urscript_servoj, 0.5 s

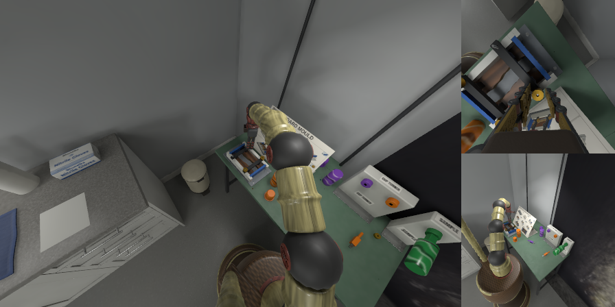R joints -47 45 19 57 0 59 -84, 550 554 87, 0 0 -100, 75 66 0, 34. Torso joints 249. Base. Camera 31 247 877, 41 37 -84, 67 -74 0
servoj([-0.8173, 0.7842, 0.3372, 0.9924, -0.0025, 1.0247, -1.4682])
rq_move(190)
set_torso([0.249])
set_base([0.000, 0.000, 0.0000])

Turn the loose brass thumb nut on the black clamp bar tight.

servoj([-0.8140, 0.7803, 0.3384, 0.9966, 0.0045, 1.0228, -2.6895])
set_base([0.000, 0.000, 0.0004])
